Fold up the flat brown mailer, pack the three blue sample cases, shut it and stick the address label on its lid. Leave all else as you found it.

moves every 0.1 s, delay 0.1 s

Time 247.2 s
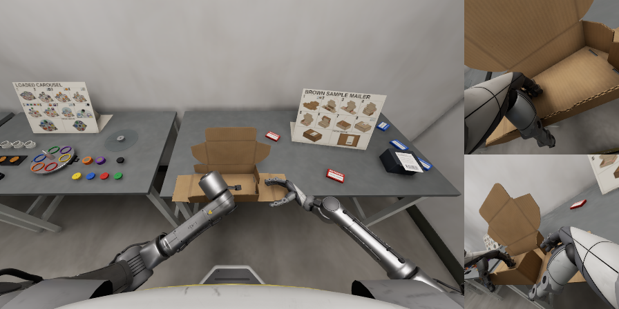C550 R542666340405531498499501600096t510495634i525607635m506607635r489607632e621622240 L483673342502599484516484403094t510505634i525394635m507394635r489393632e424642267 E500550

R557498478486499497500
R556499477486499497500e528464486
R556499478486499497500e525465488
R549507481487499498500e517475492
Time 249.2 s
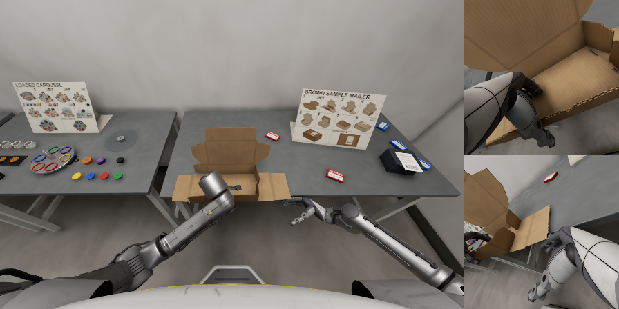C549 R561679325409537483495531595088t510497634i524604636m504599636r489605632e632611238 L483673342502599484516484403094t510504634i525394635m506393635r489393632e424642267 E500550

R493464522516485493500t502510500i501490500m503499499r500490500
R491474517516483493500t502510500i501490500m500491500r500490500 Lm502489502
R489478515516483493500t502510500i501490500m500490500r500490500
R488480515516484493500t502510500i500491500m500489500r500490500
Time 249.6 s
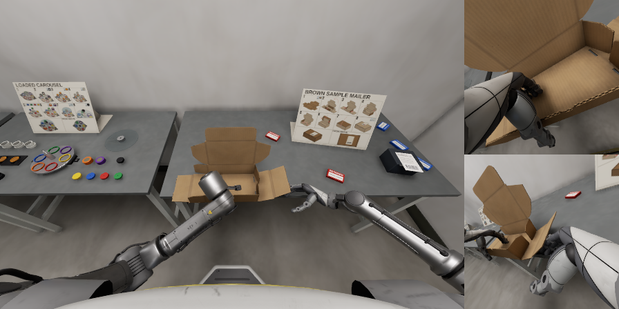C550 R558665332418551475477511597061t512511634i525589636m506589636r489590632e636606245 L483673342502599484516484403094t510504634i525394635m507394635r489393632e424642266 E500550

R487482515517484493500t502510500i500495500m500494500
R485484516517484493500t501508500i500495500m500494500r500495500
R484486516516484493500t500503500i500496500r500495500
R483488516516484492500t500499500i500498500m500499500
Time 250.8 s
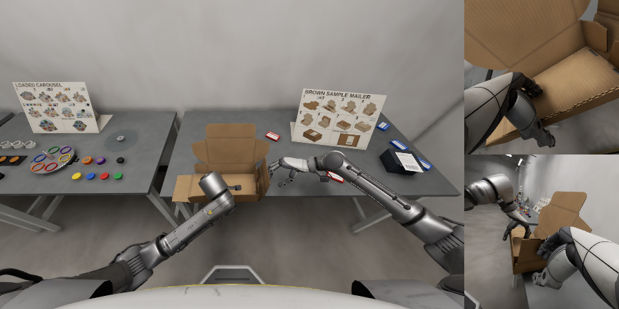C550 R543652348457588480420473554037t514524634i525577635m506578636r489578632e629607272 L483673342502599485516484403094t510504634i525394635m507394635r489393632e424642266 E500550

R480496508516484494500
R477497507516484495500i499502500
R473501505516483496500i499501500 Lm502486501
R470506504515484498500i499499500m500501500
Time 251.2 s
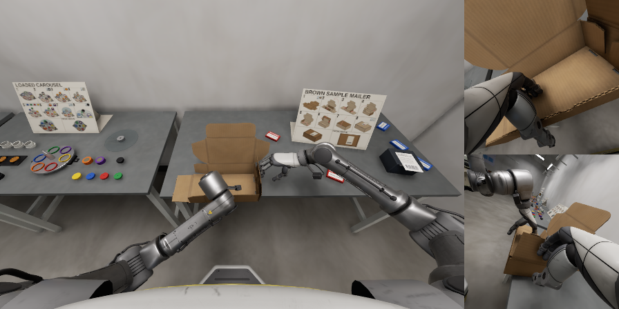C550 R536650352468595493408471528038t514524634i525579635m506577636r489578632e625607280 L483673342502599485516484403094t510504634i525394635m506394635r489393632e424642266 E500550

R470518503510488501500m500502500 Lt500499501
R474531501504493501500
R483537501500496493500i501502501
R491536502499497483500i501503501
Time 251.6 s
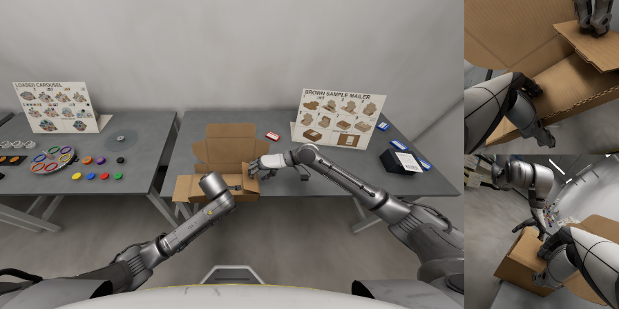C550 R526656353469595502405469507036t514524634i524575635m506577635r489578632e618612285 L483673342502599484516484403096t509505634i525394635m506394635r489393632e424642266 E500550

R498536502499497477500 Li500502500m501498501r500502500
R501533502499498477500 Lt500493501i500504501m500502501r500506500
R503522501499499485500i500499500 Lt500490501i500505501m500503501
Lt500492501i500504501
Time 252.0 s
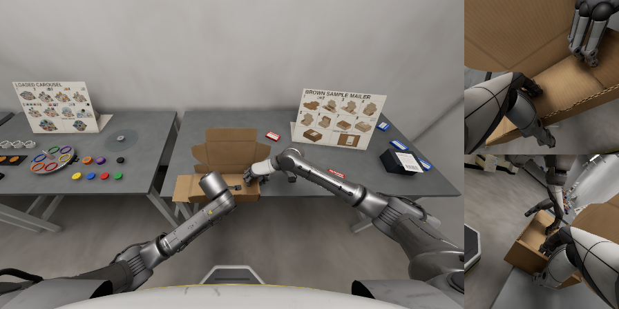C550 R525670353495600500400495502039t514524634i525579636m506579635r489578632e611613292 L483673342503599484516484403093t510504634i524395635m506395634r489396632e425642266 E500550

Lt499498500i500502500
Rm501498500r500500499 Lt499502500i501501500m500500501
Lt499503500i501500500
Rt500501500m500499500 Lt499503499i501499500
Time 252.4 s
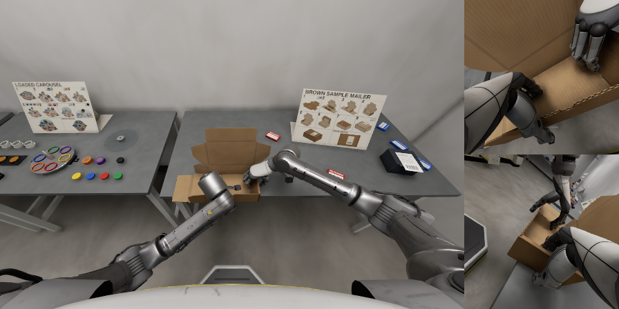C550 R526673353500600500400500502038t514524634i525578636m507579636r489578631e610613293 L483673342504599485516484403090t510502634i524396635m506396634r489399632e424642266 E500550

R501500501t501504500r500501500
Rm499500500 Lm501499501
R502500501t501504501 Lt500499500r500497500
R503500501t500503501 Lr500494500
R503500501t501504500 Lt500501500i501498500
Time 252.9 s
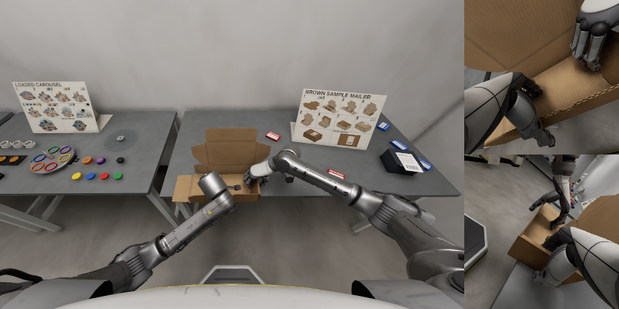C550 R526673353500600500400500502035t515528634i525579636m506580636r489579631e611612293 L483673342504599485516484403092t510504634i524396635m506396634r489398632e424642266 E500550

R503500501t501505500 Lt500501500m501498502
R503500501t501505499m500498499r500500501 Li501497500m501497502
R503499501500500500500t501504500
R503499501500500502500t501504500m500498499
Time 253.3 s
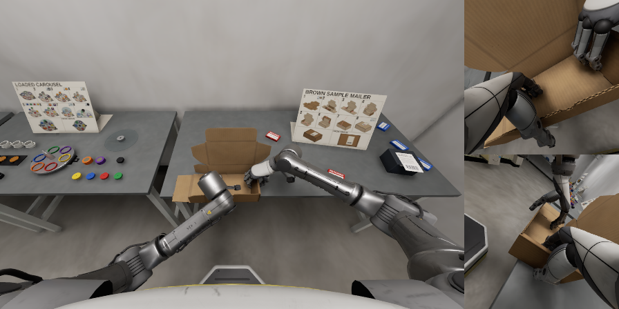C550 R527672353500600500400500502031t516533634i525580636m506581636r489581631e611612293 L483673342504599485516484403093t510505634i524396635m506395634r489393632e424642266 E500550

R503498501500500503500i499497499m500498499r500499499 Li501496500m500496502
R503497501500500503500t501503500i499497499m500499499r500499499
R503496501500500503500t501503500i500498499 Lm500496502
R503497501500500504500t500503500i500499500m500499500r500499500 Li501495499m501495503
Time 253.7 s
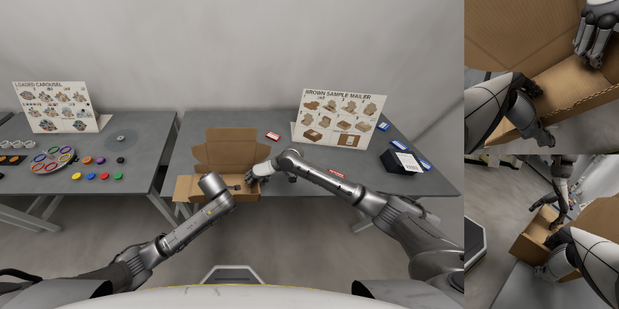C550 R528672353496600500400496502028t516538634i525582636m506583636r488582632e612612292 L483673342504599485516484403093t510505634i524396636m506395634r489393632e424642266 E500550

R502497501500501504500t500503500i500499500m500499500
R502497501500501503500t500503500i500499500r500499500 Li502494498
R502497500500500503500t500503500
Rt500503500 Lm501494502
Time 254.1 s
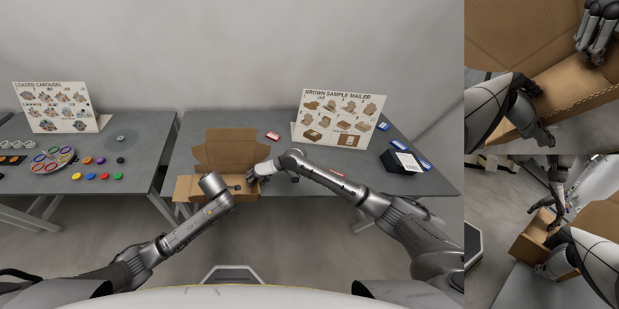C550 R528670354491600500400491502026t517541634i525583636m506584636r488583632e614612291 L483673342503599485516484403093t510505634i525395636m506395635r489393632e424642266 E500550

Rt500503500 Li499501500m501493503
Rt500503500 Li499503501m501492503
Rt500505497i499494499m500496499 Lt500499500i499504501
Rt501516493i499488498m500493498r500496499 Li499504501m501491503
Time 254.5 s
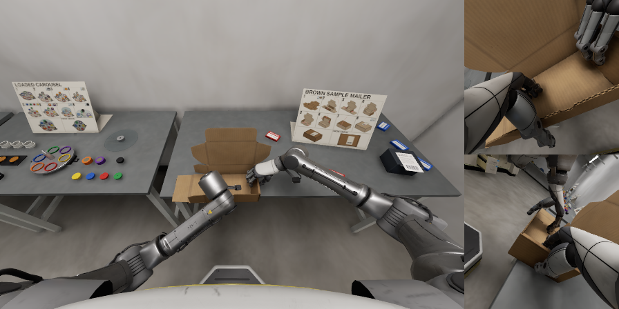C550 R529670353490599500401490502022t518545634i525583636m506584636r488583632e614612290 L483673342502599484516484403095t510505634i525391635m506396634r489393632e424642266 E500550

R500499501500500501500t503526486i498481496m500489497r500495499
R502498501500500505500t503527486i498480496m500489497r500494499 Li499504501m501490503
R505498501501500508500t503526486
R506497501501501511500t502525487r500494499 Li499504501m501489503
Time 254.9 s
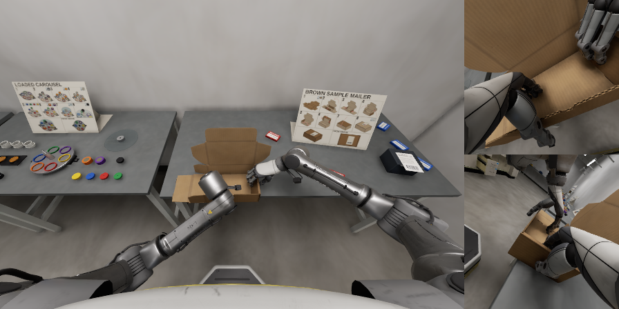C550 R529670353486599500401486501016t518549632i525580635m507582635r488582632e614612289 L483673342503599484516484403093t510504634i525393635m506396635r489393632e425642266 E500550

R506496500500501511500t502523487i499482495m500490497r500494499
R504495501500501507500t501522488i499482495r500494499 Li500503500m501488502
Rt501520490r500493499
Rt500516492m499494498r500494499 Lm501487502
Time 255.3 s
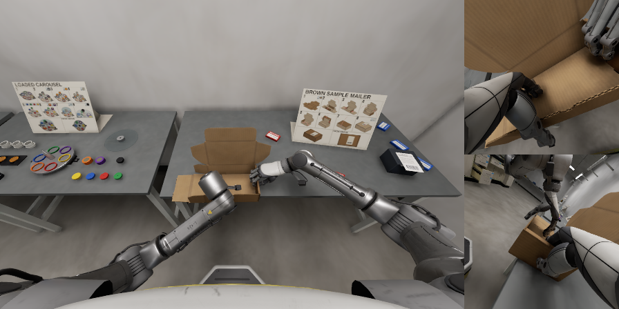C550 R530670353475597500403475502004t520555630i525575634m507577634r488578631e616613286 L483673342503599485516484403093t510504634i524394635m506396635r489393632e424642266 E500550

Rt499516492r500494499
R499497501500500500500t499517491m500493498r500494499
R497501501500500493500t499517491i498486496 Lm501487502
R494504501500500486500t499517491r501493498 Li501500500
R492505500500500483500t499517491 Li500498500
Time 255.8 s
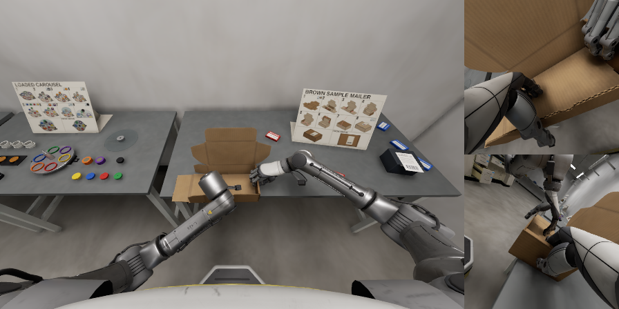C550 R530671353478598500402478502004t520555630i525574634m507576634r488577631e615613287 L483673342502599484516484403092t510504634i525396636m506395635r489393632e424642266 E500550

R492508500499500486500t499518491 Lm502487502
R497507500499500498500t499518491r500496499
R501504500499500510500t502522488r500497500
R505501500500501517500t502523488
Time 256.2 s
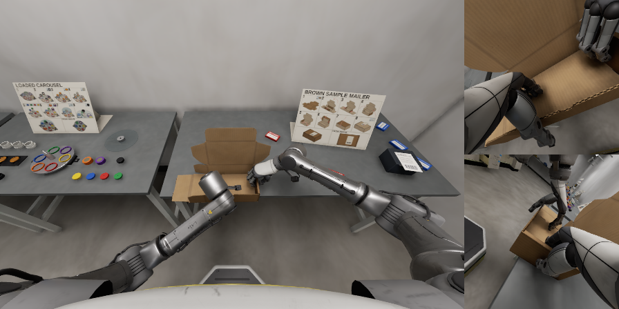C549 R529671354494600500400494501004t519553631i524573634m507574633r489575630e614611292 L483673342502599485516484403094t510504634i525394635m506394635r489393632e424642267 E500550

R505498501500501519500t502522488i499487496 Lm502487501
R505496502500501516500t502521489i499485496m499493498r500494499
R503494503500500511500t501519489i498483495r500493498
R502495502501500506500t501518490m499491497r500492498 Lm501486501
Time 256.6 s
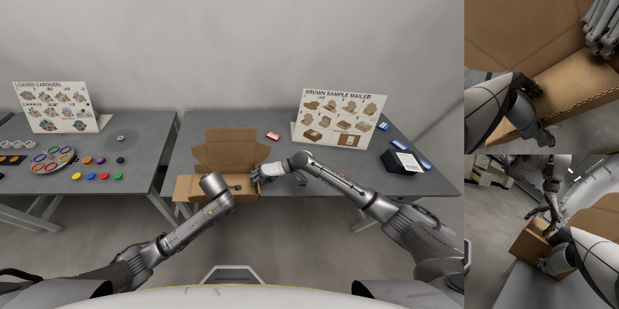C550 R531671353471596500404471502004t520556630i525575635m507576635r489578632e616613285 L483673342502599485516484403093t510504634i525394635m507395635r489393632e424642266 E500550

R502495501t501518490 Lm501485501
R501495498t501518490m500491497
R501495496500501501500t501518491
R501496499t501518491 Lm500485501
